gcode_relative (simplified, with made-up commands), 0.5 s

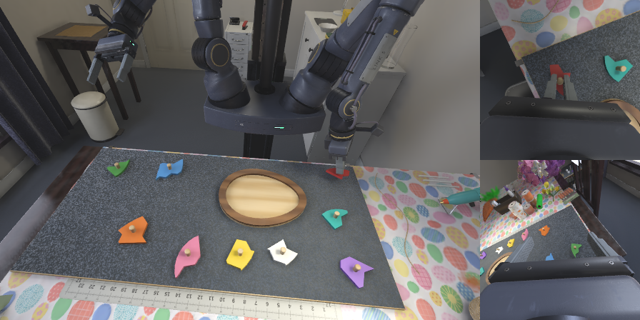R 290 -458 294, 85 -9 -51, -25 -94 -25, 110. L 351 249 71, 13 26 -96, 91 -42 1, 13. Base. Camera 870 -42 593, -71 -4 -71, -8 100 3

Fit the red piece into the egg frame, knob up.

T1 G91 G1 X-0.3 Y0.1 Z0.1
T2 G91 G1 X31.1 Y-37.4 Z19.6 A0.0 B0.1 C-32.7 S0.0
